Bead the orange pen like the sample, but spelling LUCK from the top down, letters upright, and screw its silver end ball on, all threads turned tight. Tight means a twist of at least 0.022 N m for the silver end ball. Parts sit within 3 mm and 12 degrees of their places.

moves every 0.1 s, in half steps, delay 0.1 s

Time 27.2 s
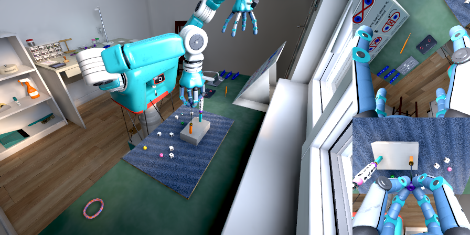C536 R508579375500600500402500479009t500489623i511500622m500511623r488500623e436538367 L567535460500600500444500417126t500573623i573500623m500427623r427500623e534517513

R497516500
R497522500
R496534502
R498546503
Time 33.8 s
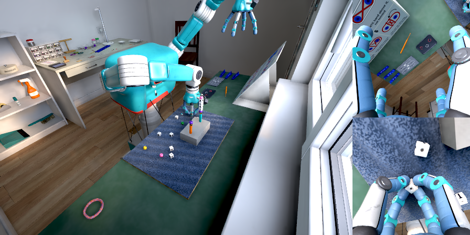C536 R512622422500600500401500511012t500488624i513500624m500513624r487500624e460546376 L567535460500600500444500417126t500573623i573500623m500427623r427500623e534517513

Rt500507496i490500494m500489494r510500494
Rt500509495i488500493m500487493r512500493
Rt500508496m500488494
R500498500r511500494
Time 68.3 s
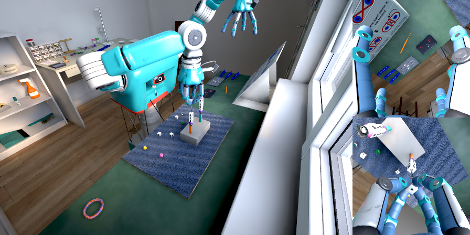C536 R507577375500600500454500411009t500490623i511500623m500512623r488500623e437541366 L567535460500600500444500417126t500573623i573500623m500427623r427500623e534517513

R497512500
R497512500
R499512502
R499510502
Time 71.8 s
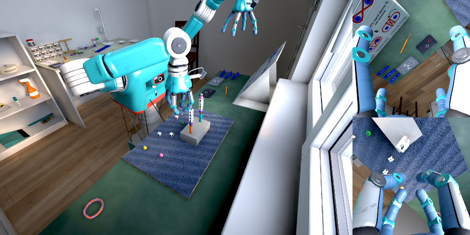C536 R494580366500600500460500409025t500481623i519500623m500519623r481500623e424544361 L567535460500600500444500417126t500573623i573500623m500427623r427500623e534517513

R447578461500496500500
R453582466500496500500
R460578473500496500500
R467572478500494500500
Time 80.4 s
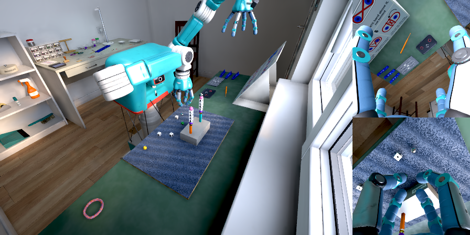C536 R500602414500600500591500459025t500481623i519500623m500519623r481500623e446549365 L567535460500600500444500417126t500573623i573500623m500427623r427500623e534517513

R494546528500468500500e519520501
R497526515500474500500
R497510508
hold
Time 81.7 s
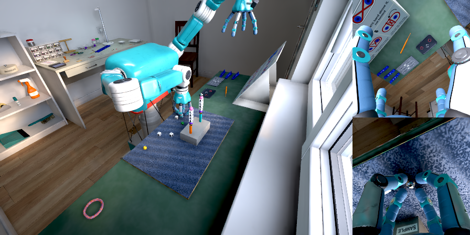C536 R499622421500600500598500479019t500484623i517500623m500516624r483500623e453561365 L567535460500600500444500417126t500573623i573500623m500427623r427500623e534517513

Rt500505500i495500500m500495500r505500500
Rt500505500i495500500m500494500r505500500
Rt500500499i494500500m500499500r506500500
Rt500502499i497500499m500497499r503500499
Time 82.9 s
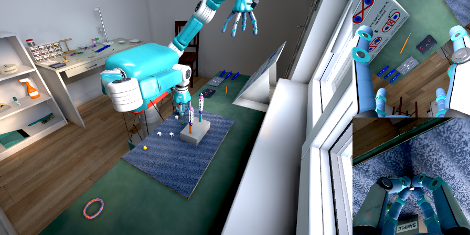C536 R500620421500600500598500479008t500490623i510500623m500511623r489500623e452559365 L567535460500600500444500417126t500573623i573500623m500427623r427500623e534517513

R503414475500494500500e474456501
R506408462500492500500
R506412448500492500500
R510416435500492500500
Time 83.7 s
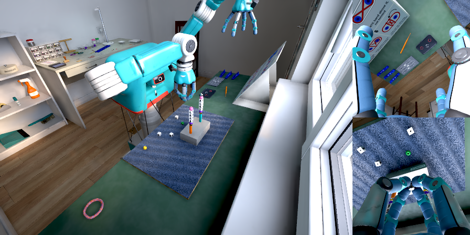C536 R503586399500600501599500489008t500490623i510500623m500511623r489500623e441548364 L567535460500600500444500417126t500573623i573500623m500427623r427500623e534517513

R513452418500492500500e490486503
R511460424500492500500e498490503
R508472442498494499500e502498501
R506482462498494499500
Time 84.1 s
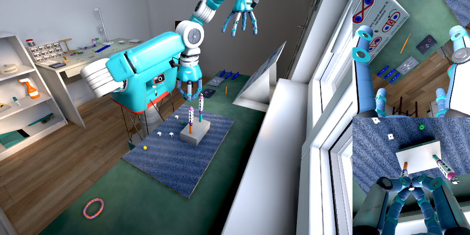C536 R506576381500600501600500495008t500490623i510500623m500511623r489500623e439545364 L567535460500600500444500417126t500573623i573500623m500427623r427500623e534517513

R503490482
R501496496
hold
hold
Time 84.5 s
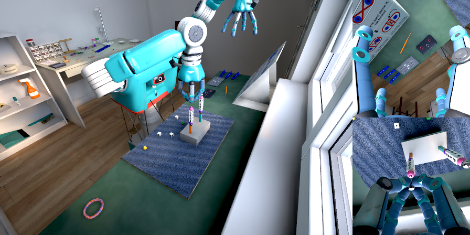C536 R507574375500600500600500498008t500490623i510500623m500511623r489500623e439545364 L567535460500600500444500417126t500573623i573500623m500427623r427500623e534517513

hold
R498510499500496500500
R498520499500492500500
R498520499500492500500
R497514500500492500500
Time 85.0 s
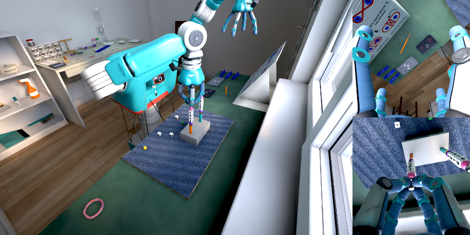C536 R507577375500600500600500502008t500490623i510500623m500511623r489500623e439547364 L567535460500600500444500417126t500573623i573500623m500427623r427500623e534517513

R499510502500490500500
R499506502500492500500
R499504502500492500500
R499502502500492500500
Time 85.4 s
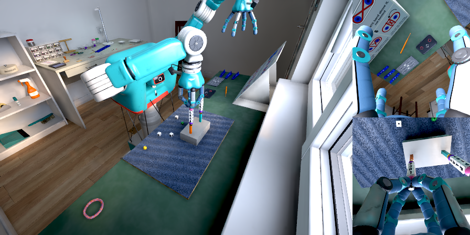C536 R507580375500600500600500509008t500490623i510500623m500511623r489500623e439548363 L567535460500600500444500417126t500573623i573500623m500427623r427500623e534517513

hold
hold
R499498502500544500500
R499498502500588500500
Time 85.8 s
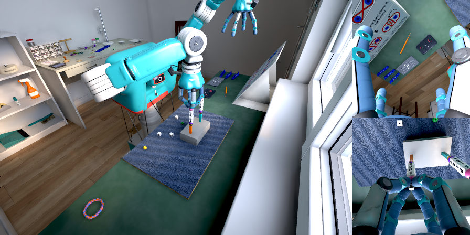C536 R507580375500600500600500507008t500490623i510500623m500511623r489500623e439549363 L567535460500600500444500417126t500573623i573500623m500427623r427500623e534517513

R499500502500604500500
R497500500500608500500e495486504
R497498500500608500500
R499498502500606500500
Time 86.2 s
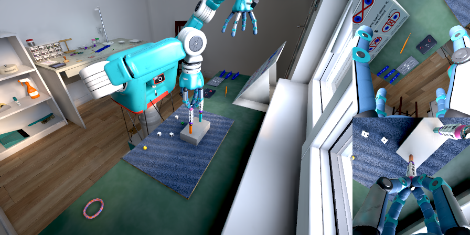C536 R507580375500600500575500434008t500490623i510500623m500511623r489500623e438546363 L567535460500600500444500417126t500573623i573500623m500427623r427500623e534517513

R500500500500606500500
R498500499500608500500e494486505
R497500500500608500500
R499498502500608500500
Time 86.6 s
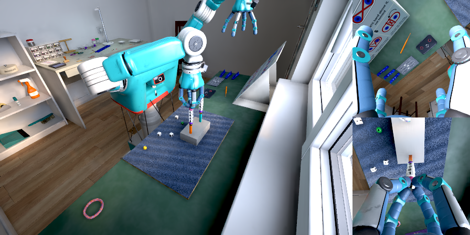C536 R507580375500600500494500400008t500490623i510500623m500511623r489500623e437543365 L567535460500600500444500417126t500573623i573500623m500427623r427500623e534518513

R499500502500606500500
R499500502500606500500
R497500500502608501500e495484506
R498500499502608501500
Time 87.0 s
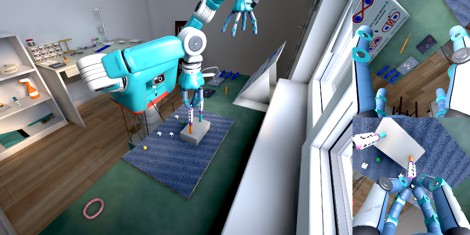C536 R507580375500600500431500428008t500490623i510500623m500511623r489500623e436542365 L567535460500600500444500417126t500573623i573500623m500427623r427500623e534517513

R498500499500606500500
R499500502500606500500
R499500502500608500500
R499500502500608500500e497484508
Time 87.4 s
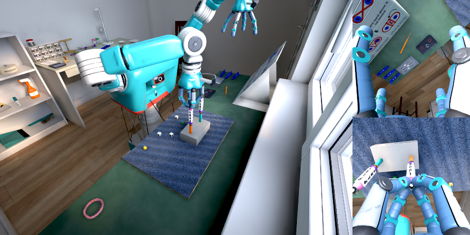C536 R507580375500600500400500500008t500490623i510500623m500511623r489500623e436539366 L567535460500600500444500417126t500573623i573500623m500427623r427500623e534517513

R499500502500606500500
R499500502499606502500
R499500502500606503500
R499500502502606501500e497484510
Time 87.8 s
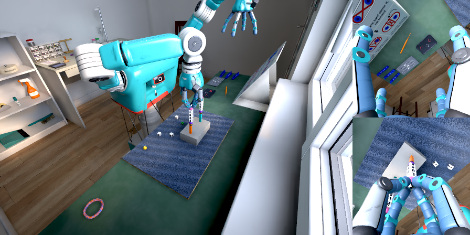C536 R507580375500600500438500578008t500490623i510500623m500511623r489500623e435535368 L567535460500600500444500417126t500573623i573500623m500427623r427500623e534517513

R497500500500608500500
R499500502500606500500
R499500502500606500500
R499500502502606501500
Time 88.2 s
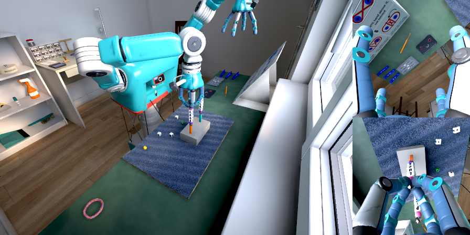C536 R507580375501600500514500599008t500490623i510500623m500511623r489500623e434532370 L567535460500600500444500417126t500573623i573500623m500427623r427500623e534517513

R499500502502608501500e499482512
R500500500499606502500
R499500502499606502500
R499500502502598501500
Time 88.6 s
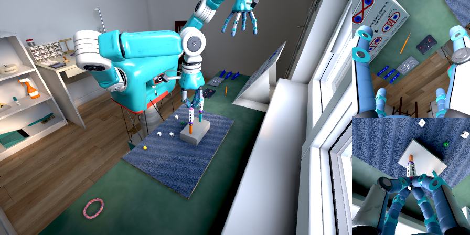C536 R507580375500600500581500559008t500490623i510500623m500511623r489500623e434528373 L567535460500600500444500417126t500573623i573500623m500427623r427500623e534517513

R497500500502562501500
R497500500500524500500
hold
hold
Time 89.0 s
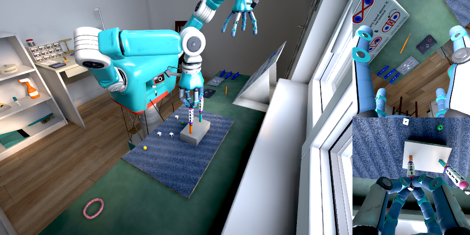C536 R507580375500600500594500533008t500490623i510500623m500511623r489500623e434527374 L567535460500600500444500417126t500573623i573500623m500427623r427500623e534517513

Rt500506497i492500496m500490495r509500496
Rt500502499i497500499m500496499r503500499
Rt500499500i501500500m500501500r499500500
Rt500498500i502500500m500502500r498500500
Rt500497500i503500500m500503500r497500500
Rt500496500i504500500m500504500r496500500
Rt500496500i504500500r496500500
Rr498500500
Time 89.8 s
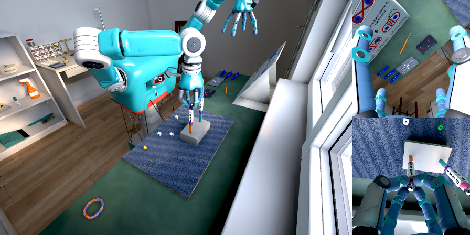C536 R507580375500600500594500534015t500486623i514500623m500514624r486500623e434527374 L567535460500600500444500417126t500573623i573500623m500427623r427500623e534517513

hold
hold
hold
hold
R499498502500492500500
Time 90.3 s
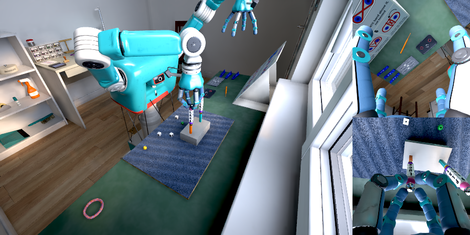C536 R507580375500600500594500534020t500483623i517500623m500517624r484500623e434527374 L567535460500600500444500417126t500573623i573500623m500427623r427500623e534517513

R499498502500456500500
R500496500498416499500e502510494
R498496499498398499500
R497496500500396500500
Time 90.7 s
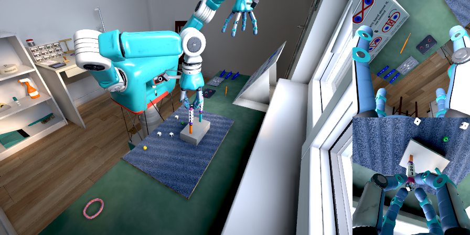C536 R507580375500600500571500570020t500483623i517500623m500517624r484500623e434528373 L567535460500600500444500417126t500573623i573500623m500427623r427500623e534517513

R499498502500396500500
R499498502500396500500
R497498500500394500500e500510493
R497496500501394498500
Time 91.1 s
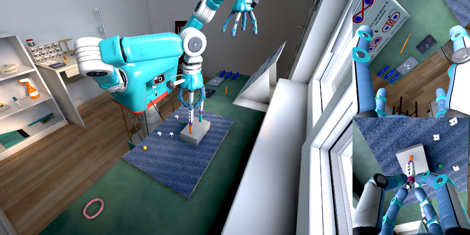C536 R507580375499600500491500600020t500483623i517500623m500517624r484500623e435533370 L567535460500600500444500417126t500573623i573500623m500427623r427500623e534517513

R499496502500394497500
R500498500498394499500
R499498502500394500500
R499496502500394500500e502510494
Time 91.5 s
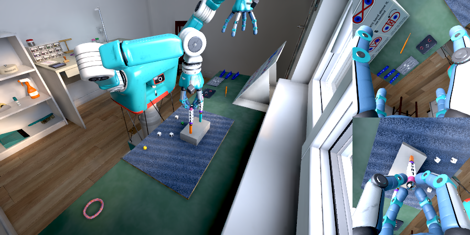C536 R507580375500600500422500563020t500483623i517500623m500517624r484500623e435536368 L567535460500600500444500417126t500573623i573500623m500427623r427500623e534517513

R497496500498394499500
R499496502500394497500
R499498502500396500500
R498498499500396500500
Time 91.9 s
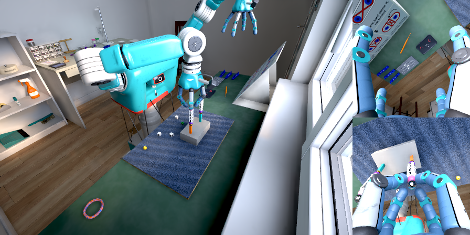C536 R507580375500600500401500488020t500483623i517500623m500517624r484500623e436539366 L567535460500600500444500417126t500573623i573500623m500427623r427500623e534517513

R499496502500394500500e502508497
R497496500500394500500
R499496502500394500500
R499498502500394500500
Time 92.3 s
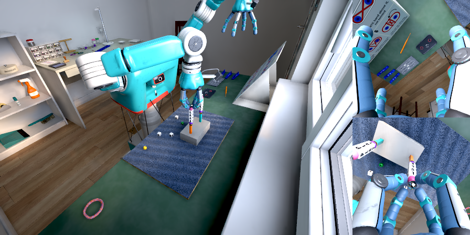C536 R507580375500600500432500427020t500483623i517500623m500517624r484500623e436540366 L567535460500600500444500417126t500573623i573500623m500427623r427500623e534517513

R499496502498396499500
R499496502501396498500e502508497
R497498500500396500500
R498498499500396500500
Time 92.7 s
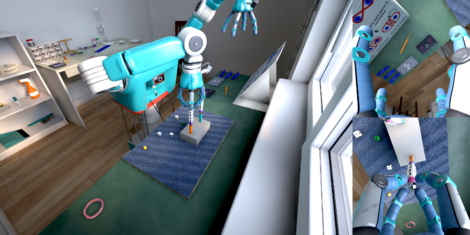C536 R507580375500600500505500400020t500483623i517500623m500517624r484500623e437543364 L567535460500600500444500417126t500573623i573500623m500427623r427500623e534517513

R499496502500394500500
R499496502500394500500e502510497
R499496502498394499500
R499498502500394500500t500505500i496500500m500494499r505500500
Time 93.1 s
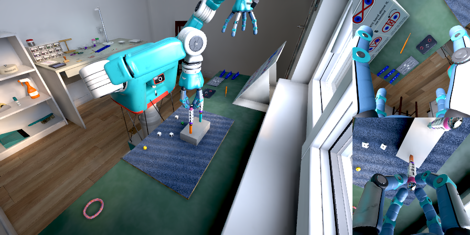C536 R507580375500600500575500433020t500483623i517500623m500517624r484500623e438546363 L567535460500600500444500417126t500573623i573500623m500427623r427500623e534517513

R499498502500396500500i495500500r506500500e502510497
R498496499500402500500t500506500i495500500m500494500r506500500
R497496500500438500500t500506500i494500500m500495500r506500500
R499498502500478500500t500501500i494500500m500499500r506500500
